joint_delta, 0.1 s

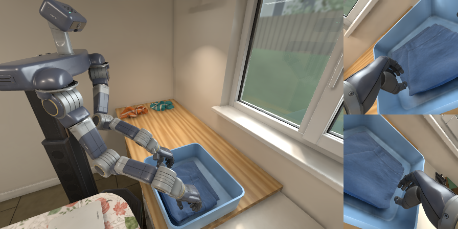R joints 22 29 13 71 20 -80 -55, 532 -380 898, -6 -3 -100, 94 34 -7, 26, tips 15 26 124, 21 67 125, 4 68 125, -13 68 122, -28 70 109. L joints -76 48 47 52 -62 -74 64, 455 -166 897, -7 -2 -100, -94 -33 7, 25, tips 15 -27 125, 21 -67 125, 4 -67 125, -13 -67 122, -28 -70 109. Torso joints 693. Base. Camera 438 -789 1542, 7 88 -46, 100 -8 0

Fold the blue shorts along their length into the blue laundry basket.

R500500500499500500500499t500502500i500499500m500498500r500498500l501498500 L500500500502500499499499t500500500i500501500m500500500r500500500l500500500 B500500500
